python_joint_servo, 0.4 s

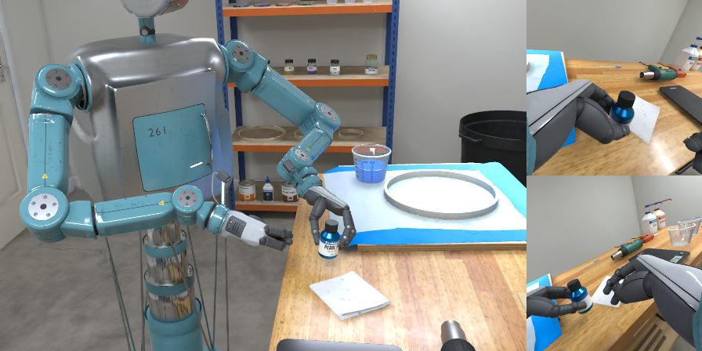R joints 45 27 -72 102 -4 -38 124, 502 50 102, 19 84 -50, 98 -18 7, 0, tips 16 64 113, 25 46 122, 5 36 114. L joints 36 45 -62 114 -4 -60 136, 521 156 69, 50 -59 -63, -74 -67 4, 34, tips 18 -21 124, 19 -71 125, 4 -69 125. Torso joints 397. Camera 1312 -589 660, -75 54 -37, 60 80 -4
right.servo_j([0.793, 0.468, -1.259, 1.785, -0.066, -0.658, 2.167])
right.gripper.move(0.000)
right.move_thumb(0.016, 0.064, 0.113)
right.move_index(0.025, 0.046, 0.122)
right.move_middle(0.005, 0.036, 0.114)
left.servo_j([0.631, 0.785, -1.087, 1.987, -0.070, -1.049, 2.370])
left.gripper.move(0.034)
left.move_thumb(0.018, -0.021, 0.124)
left.move_index(0.019, -0.071, 0.125)
left.move_middle(0.004, -0.069, 0.125)
torso.move(0.397)

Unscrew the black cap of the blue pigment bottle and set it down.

right.servo_j([0.672, 0.387, -1.195, 1.680, -0.191, -0.599, 2.262])
right.move_thumb(0.012, 0.041, 0.125)
right.move_index(0.027, 0.053, 0.123)
right.move_middle(0.004, 0.053, 0.123)
left.servo_j([0.590, 0.758, -1.089, 1.914, -0.119, -0.987, 2.402])
left.gripper.move(0.019)
left.move_thumb(0.018, -0.061, 0.108)
left.move_index(0.020, -0.043, 0.116)
left.move_middle(0.005, -0.058, 0.121)
